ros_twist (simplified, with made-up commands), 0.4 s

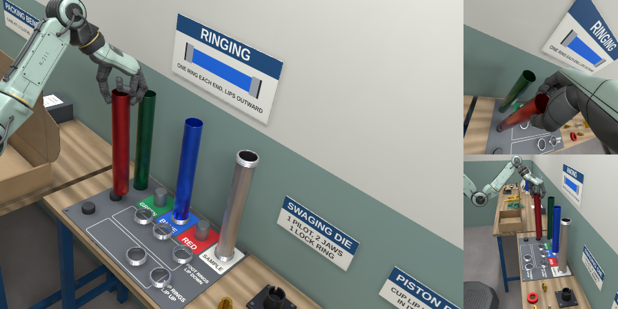R 651 195 369, 3 -1 -100, 94 -34 4, 42, tips 19 25 149, 31 86 150, 8 86 150, -13 49 73. Camera 150 -728 918, 61 57 -55, 76 -63 18

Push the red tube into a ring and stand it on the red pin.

twist: {linear: {x: -0.036, y: -0.213, z: 0.031}, angular: {x: -0.11, y: -0.28, z: 0.00}}
gripper: {position: 0.027}
thumb: {thumb_x: 0.000, thumb_y: -0.003, thumb_z: 0.001}
index: {index_x: 0.000, index_y: 0.000, index_z: 0.000}
middle: {middle_x: 0.001, middle_y: 0.002, middle_z: 0.000}
ring: {ring_x: 0.000, ring_y: 0.003, ring_z: -0.007}
